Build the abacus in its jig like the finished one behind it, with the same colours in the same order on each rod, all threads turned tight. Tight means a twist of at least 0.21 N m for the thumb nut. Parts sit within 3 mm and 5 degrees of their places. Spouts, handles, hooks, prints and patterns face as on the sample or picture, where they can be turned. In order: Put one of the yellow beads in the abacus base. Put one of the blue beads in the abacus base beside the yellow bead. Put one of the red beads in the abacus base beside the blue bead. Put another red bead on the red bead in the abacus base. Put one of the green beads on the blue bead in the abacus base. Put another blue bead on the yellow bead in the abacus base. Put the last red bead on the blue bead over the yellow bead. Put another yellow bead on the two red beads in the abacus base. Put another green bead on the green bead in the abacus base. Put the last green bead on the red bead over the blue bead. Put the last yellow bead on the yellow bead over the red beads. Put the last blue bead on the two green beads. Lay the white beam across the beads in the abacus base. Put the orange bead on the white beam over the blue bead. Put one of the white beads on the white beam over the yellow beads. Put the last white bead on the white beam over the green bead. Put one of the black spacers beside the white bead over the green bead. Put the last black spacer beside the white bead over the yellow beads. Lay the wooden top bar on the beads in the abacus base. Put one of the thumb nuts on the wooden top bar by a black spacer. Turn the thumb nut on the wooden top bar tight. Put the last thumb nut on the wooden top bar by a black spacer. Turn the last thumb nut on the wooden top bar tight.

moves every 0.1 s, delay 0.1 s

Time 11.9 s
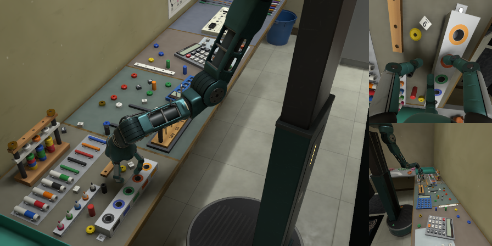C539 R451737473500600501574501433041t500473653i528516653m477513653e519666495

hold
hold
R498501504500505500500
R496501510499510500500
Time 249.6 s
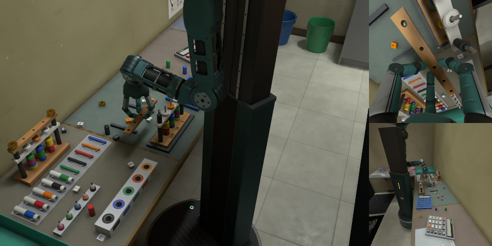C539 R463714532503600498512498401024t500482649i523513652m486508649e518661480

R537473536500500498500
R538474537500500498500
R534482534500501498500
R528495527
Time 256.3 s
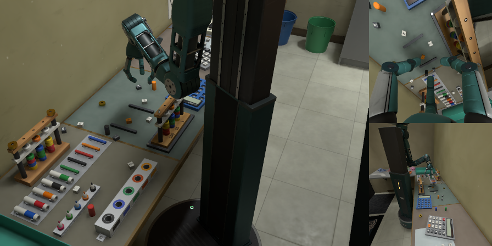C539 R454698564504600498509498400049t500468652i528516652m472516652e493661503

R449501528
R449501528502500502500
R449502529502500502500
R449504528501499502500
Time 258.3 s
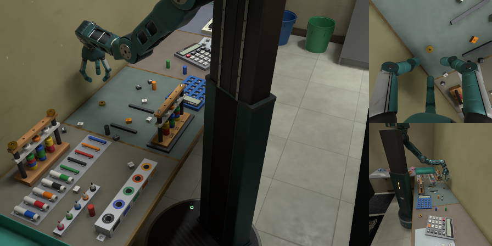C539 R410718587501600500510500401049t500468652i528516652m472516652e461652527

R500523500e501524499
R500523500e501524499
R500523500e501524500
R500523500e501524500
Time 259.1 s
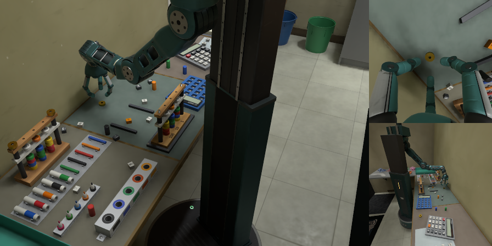C539 R410735587500600500510500401049t500468652i528516652m472516652e462670527

hold
hold
hold
R500511500t500503500i497498500m502499500
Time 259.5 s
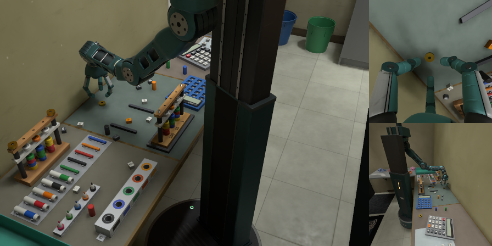C539 R410735587500600500510500401049t500468652i528516652m472516652e462670527

R500521501t500504500i496498500m504498500
R500526501t500504500
R500524501t500502499i497498499m503498499
R500521500t500507498i491495497m508495497
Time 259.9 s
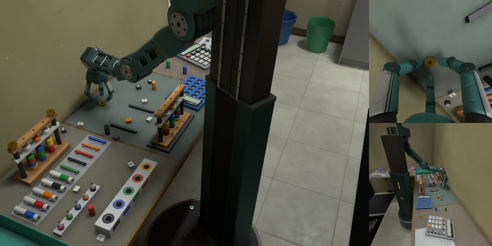C539 R410744588501600500510500401041t500472652i525514652m475514652e459667529

R500518500t500501500i498499500m502499500
R500510500t500504499i495497498m505497498
R500504500t500497502i504502502m497502502
Rt500497501
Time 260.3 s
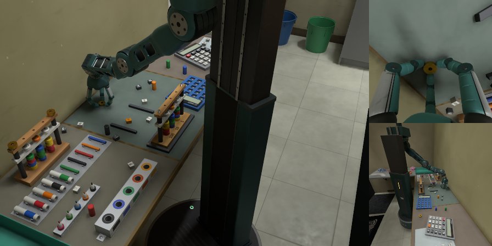C539 R410749588500600500510500401031t500475651i520512651m479512651e457664531

Rt500497501
Rt500503500i499499501m501499501
Rt500505500i496497500m504498500
Rt500505500i495497500
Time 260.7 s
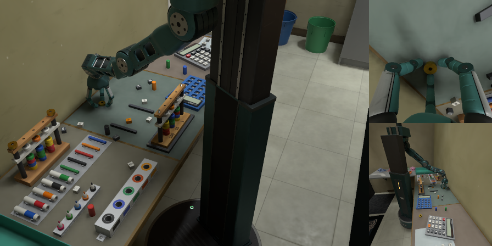C539 R410749588500600500510500401034t500475652i522513653m478513653e457663531

Rt500505500i495497500m505497500
Rt500504500i496498500m504498500
Rt500504498i494497497m505497498
Rt500509496i488493493m511494494
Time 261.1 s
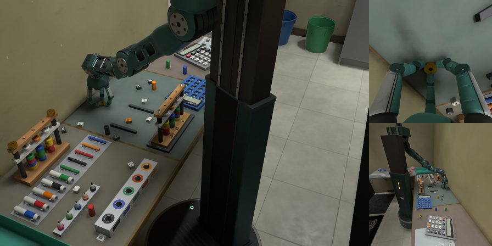C539 R410749588500600500510500401026t500479653i518511653m481511653e457663531

Rt500513494i483490490m516491491
hold
Rt500512494
Rt500512494m516491491
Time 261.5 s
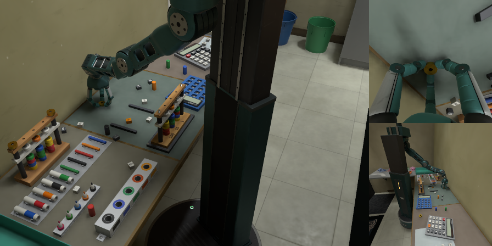C539 R410749588500600500510500401023t500480652i517510652m482510652e457663531

hold
hold
R500498500e502501498
R500493500e502496498
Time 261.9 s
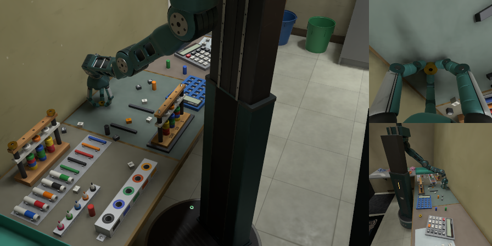C539 R410749588500600500510500401023t500480652i517510652m483510652e457664531

R501486499e502489498
R500478500e503484498
R500475500e504485497
R500476500e503485497
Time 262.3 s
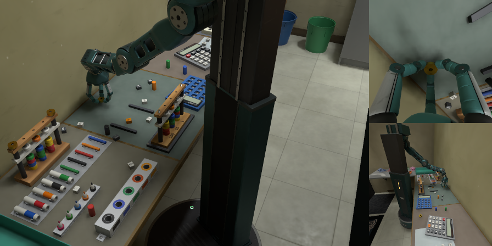C539 R410741588500600500510500401023t500480652i517510652m483510652e458659530

R501481499500499500500e502482499
R500480499e501479499
R500479500e500478500
R500478500e500478500
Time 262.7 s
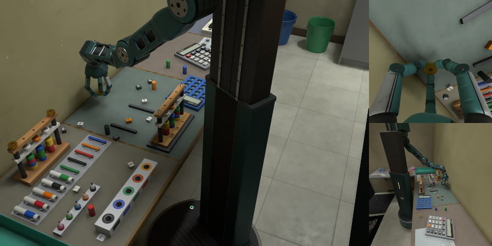C539 R410732588500600500511500401023t500480652i517510652m483510652e459651530

R500478500e500478500
R500478500e500478500
R500479500e500478500
R500480500e499478500
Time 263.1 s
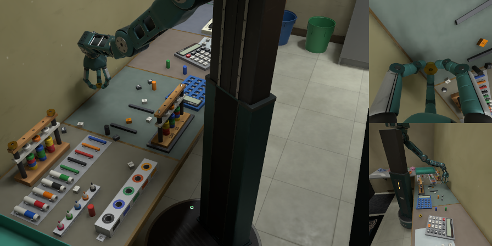C539 R410724588500600500511500401023t500480652i517510652m483510652e459642530

R500483500e498476502
R500490500e496478503
Re497488502
hold
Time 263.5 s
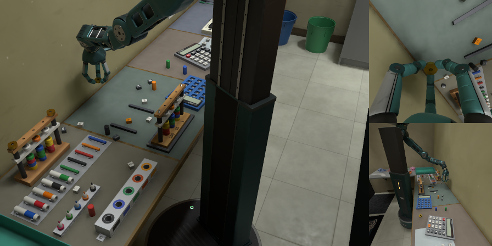C539 R410719588500600500511500401023t500480652i517510652m483510652e458634531

hold
hold
hold
R498497486500496500500
R496495470500490500500
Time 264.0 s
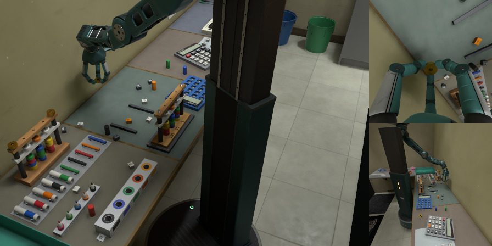C539 R410719588500600500512500401023t500480652i517510652m483510652e459636529

R496494453500485500500
R494492446500482500500
R493491442500481500500
R492491442500480500500
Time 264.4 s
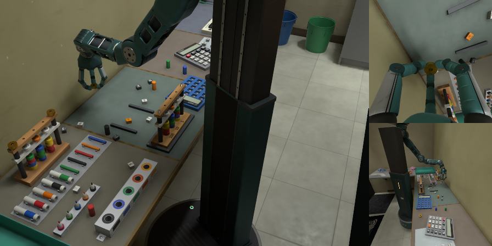C539 R408716568500600500533500406023t500480652i517510652m483510652e469651513

R493492443500480500500
R493492443499480500500
R493491443499481500500
R492491442499481500500
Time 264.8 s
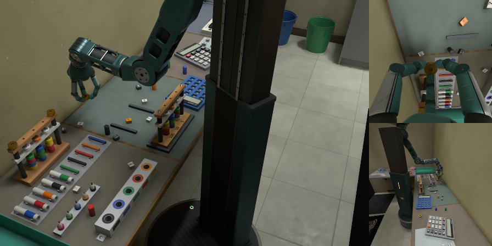C539 R405713545500600501558501419023t500480652i517510652m483510652e476657501

R492492442499481500500
R492492443499480500500
R493492443499480500500
R493492443499481501500
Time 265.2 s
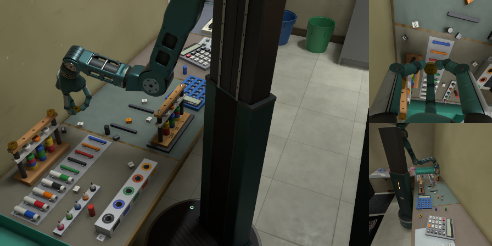C539 R402710521500600501578500438023t500480652i517510652m483510652e481659494

R493492442499481500500
R493491442500480500500
R493491442500480500500
R493492443499481500500
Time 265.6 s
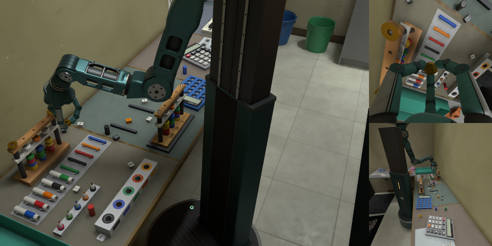C539 R400706497500600501592501462023t500480652i517510652m483510652e481659488

R492492443499481500500
R492492443499481500500
R492491442499480500500
R493492444499481500500
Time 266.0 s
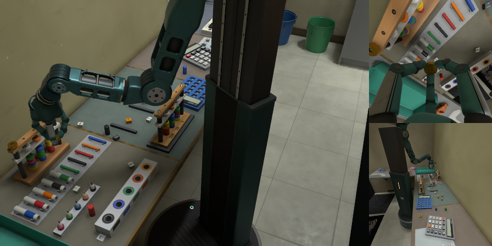C539 R397703473500600501599500488023t500480652i517510652m483510652e478658483

R494493451499484500500
R496494462499487500500
R498496479500492500500
R499498492
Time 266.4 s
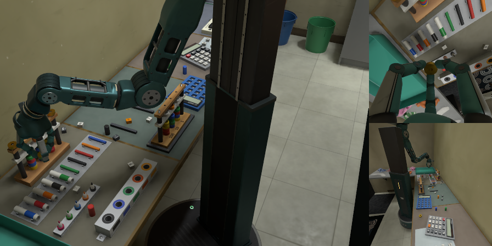C539 R395700455500600500599500511023t500480652i517510652m483510652e474656478

hold
hold
R500500501
hold
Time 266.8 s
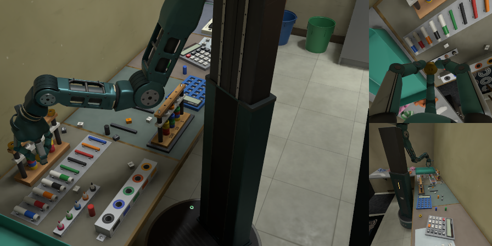C539 R395700454500600500599500511023t500480652i517510652m483510652e474656477

hold
R500500501
hold
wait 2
B498500499
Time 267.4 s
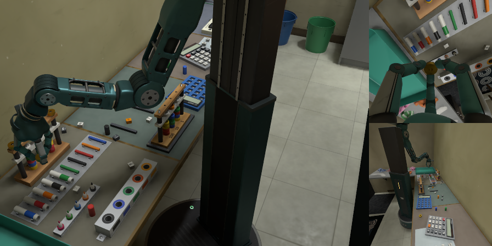C539 R395700454500600500599500511023t500480652i517510652m483510652e474656478

B491500499
B481500498
B471500501
B461499504
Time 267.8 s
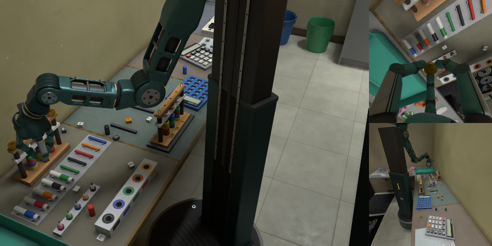C539 R397701460500600501600500509023t500480652i517510652m483510652e478656483

B452499505
B445499502
B439499499
B434499497
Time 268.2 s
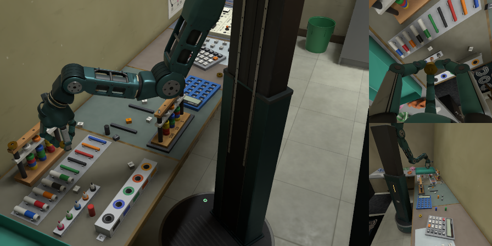C539 R414700473500600501600500508023t500480652i517510652m483510652e496656495

B430499496
B428499495
B427498493
B428499492
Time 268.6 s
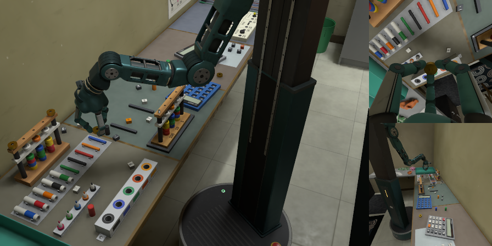C539 R437700491500600500600500507023t500480652i517510652m483510652e520656513

B430499490
B434499489
B439499491
B445499490
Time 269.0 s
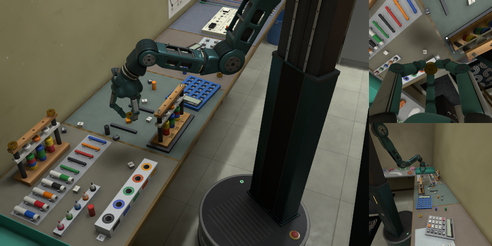C539 R460700509500600500600500504023t500480652i517510652m483510652e543656529

B453499491
B461499492
B471499494
B481499495
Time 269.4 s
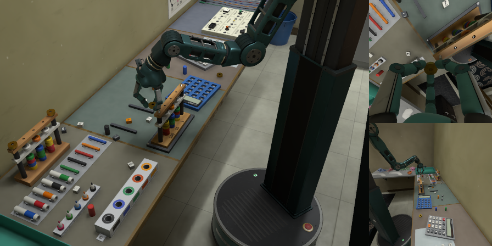C539 R476700522499600500600501503023t500480652i517510652m483510652e557656538

B491499497
hold
hold
hold
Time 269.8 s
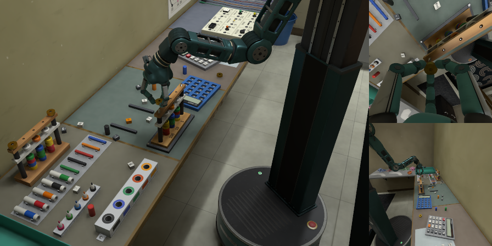C539 R478700525500600500600500502023t500480652i517510652m483510652e558656540

hold
hold
hold
hold
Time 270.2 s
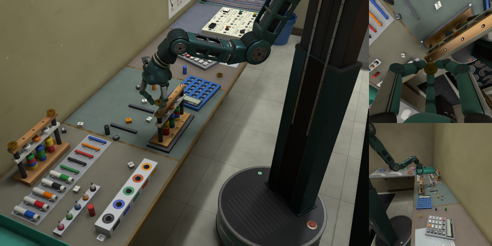C539 R478700524500600500600500502023t500480652i517510652m483510652e558656540

hold
B500500500
hold
hold
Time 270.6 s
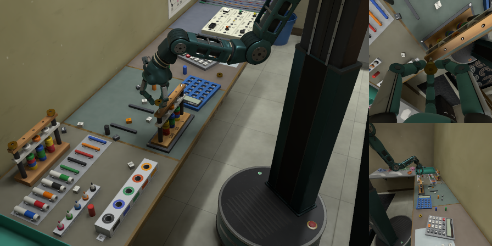C539 R478700524500600500600500502023t500480652i517510652m483510652e558656540

hold
hold
R500506501
R499511502
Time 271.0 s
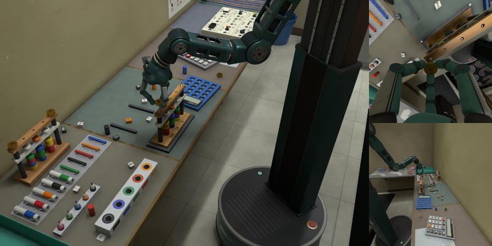C539 R478700524500600500600500502023t500480652i517510652m483510652e558656540

R500510502500499499500
hold
Ri484492492m517492491
Ri484492492m517492491
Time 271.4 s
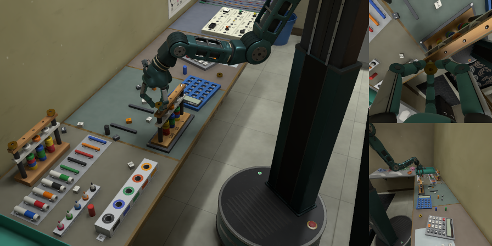C539 R478704525501600500600499503023t500480652i517510652m483510652e558656540

Ri484492492m517492491
Ri484492492m517492491
Ri484492492m517492491
Ri484492492m517492491
Ri484492492m517492491
Ri484492492m517492491
Ri484492492m517492491
Ri484492492m517492491
Ri484492492m517492491
Ri484492492m517492491
Ri484492492m517492491
Ri484492492m517492491
Ri484492492m517492491
Ri484492492m517492491
R500501499499500500500i484492492m517492491
R500503499i484492492m517492491
R500505500498501500500i484492492m517492491
R499506500i484492492m517492491
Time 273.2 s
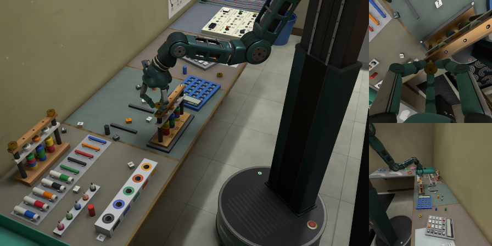C539 R478704524501600499600499503023t500480652i517510652m483510652e559656540

R499506500i484492492m517492491
R500506500i484492492m517492491
R500505500i484492492m517492491
R500503500i484492492m517492491
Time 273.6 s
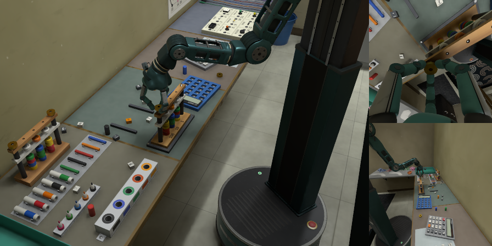C539 R477707525501600498600499502023t500480652i517510652m483510652e559656541

Ri484492492m517492491
Ri484492492m517492491
Ri484492492m517492491
R500500500500502499500i484492492m517492491
R500501500500509499500i484492492m517492491
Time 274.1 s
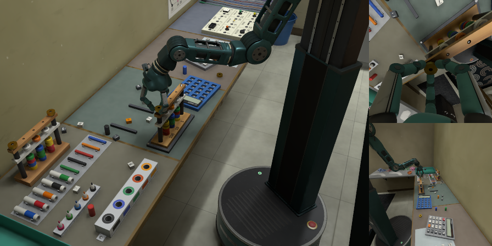C539 R477707525501600498600499501023t500480652i517510652m483510652e559656541

R500502500500519500500i484492492m517492491
R501502500500535500500i484492492m517492491
R500501499500549500500i484492492m517492491
R500500499500556500500i484492492m517492491
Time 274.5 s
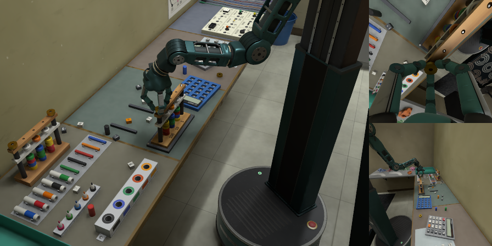C539 R478708525501600498591498458023t500480651i517510652m483510652e556655538

R500500499500557500500i484492492m517492491
R499500499500557500500i484492492m517492491
R499500499500557500500t500513494i483492491m518492490
R499500499500557500500i483492491m518492490
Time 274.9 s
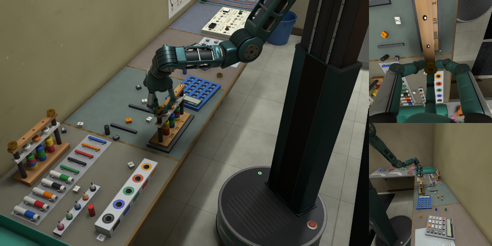C539 R478708525498600498532499405023t500480651i517510652m483510651e546648532

R499500498500557500500i483492491m518492490
R498500499500557500500i483492491m517492490
R498500499500554499500i483491491m518492490
R499500499499542499500i483491491m518492490
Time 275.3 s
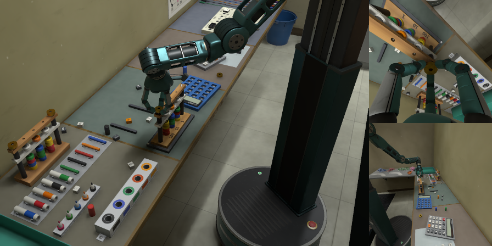C539 R478708525497600501456499410023t500480651i517510652m483510651e532636529

R500500499499528500500i483491491m518492490
R499500499499514500500i483491491m518492490
Ri483491491m518492490
Ri483491491m518492490
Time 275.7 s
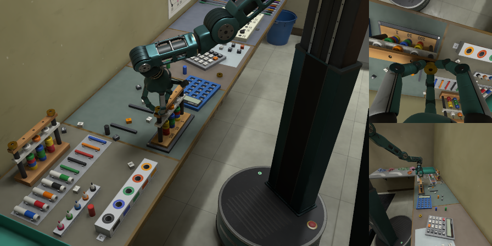C539 R478708525498600501434500424023t500480651i517510652m483510651e527631529

Ri483491491m518492490
Rt500510496i488494495m513494494
Rt500503499i496498499m504498499
Rt500499500i501500500m499500500
Rt500499500i501501500m499501500
Rt500499499
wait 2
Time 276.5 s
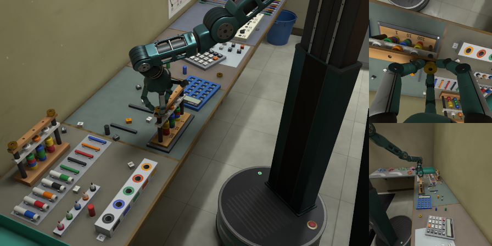C539 R477708524498600501435499424028t500477652i519511652m481511652e527631529

R500500500
R500499500i500500499
R500496500t500502500
R499494500
R499495500
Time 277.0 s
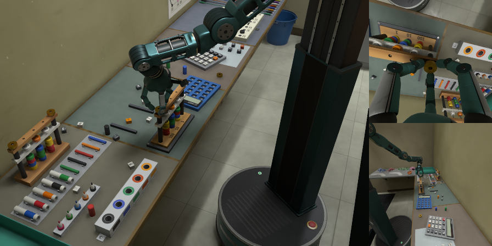C539 R477707524498600501435499424029t500477652i520511652m481511652e528631529

Ri499499499
Rt500503499
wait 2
R500500500500492500500t500499500i502501501m501499501
R500500500500481500500m506496501
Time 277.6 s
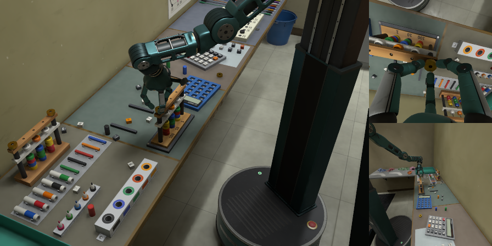C539 R477706525498600501435499424028t500478652i519511651m481511652e529632529

R500500499500466500500t500503499i496498499m504497498
R501500500500453500500t500514495i483490492m516491491
R501500500500446500500t500523489i473484483m525486481
R501500501500444500500i476486485m521488485
